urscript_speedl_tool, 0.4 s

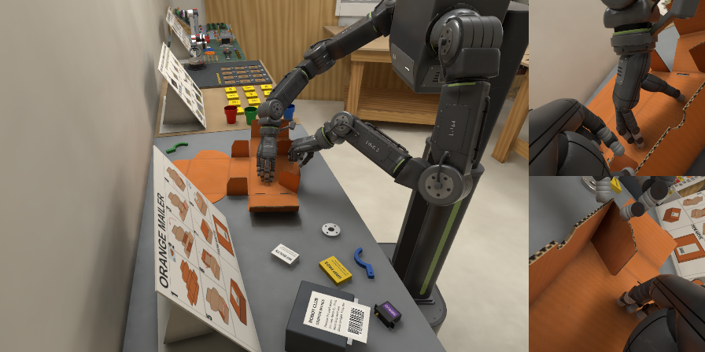R 19 649 972, -1 100 0, -10 -1 -100, 81, tips 13 -10 103, 18 89 104, 4 91 105, -11 90 102, -24 88 86. L 98 577 904, -20 98 5, 95 21 -24, 6, tips 13 -28 103, 14 -55 104, 6 -38 53, -8 -34 48, -18 -34 44. Base. Camera 1463, 0 57 82, 100 1 0

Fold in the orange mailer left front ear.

speedl(in_tool([0.000, 0.000, 0.000, 0.00, 0.00, 0.00]), a=5) # right
rq_move(0) # right
set_thumb([0.000, 0.000, 0.000]) # right
set_index([0.000, 0.000, 0.000]) # right
set_middle([0.000, 0.000, 0.000]) # right
set_ring([0.000, 0.000, 0.000]) # right
set_little([0.000, 0.000, 0.000]) # right
speedl(in_tool([-0.035, -0.075, -0.022, -0.05, 0.03, 0.48]), a=5) # left
rq_move(179) # left
set_thumb([-0.002, 0.016, 0.002]) # left
set_index([-0.003, -0.010, 0.002]) # left
set_middle([0.000, 0.002, 0.014]) # left
set_ring([0.000, 0.002, 0.006]) # left
set_little([0.000, 0.002, 0.009]) # left
set_base([0.000, 0.000, 0.000])
